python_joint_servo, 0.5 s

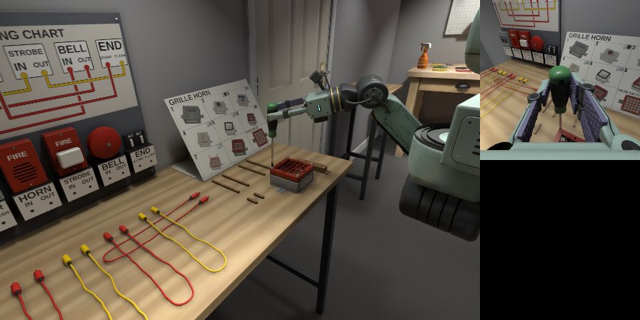R joints 87 63 -52 139 -91 60 7, 660 -28 234, 77 58 -25, 60 -80 0, 33. Torso joints 614. Base. Camera 131 483 449, 73 -52 -44, -60 -80 -6
arm.servo_j([1.521, 1.105, -0.909, 2.422, -1.585, 1.042, 0.129])
arm.gripper.move(0.033)
torso.move(0.614)
base.move(0.000, 0.000, 0.000)

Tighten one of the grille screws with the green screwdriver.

arm.servo_j([1.443, 1.387, -0.865, 2.292, -1.433, 1.240, 0.215])
arm.gripper.move(0.027)
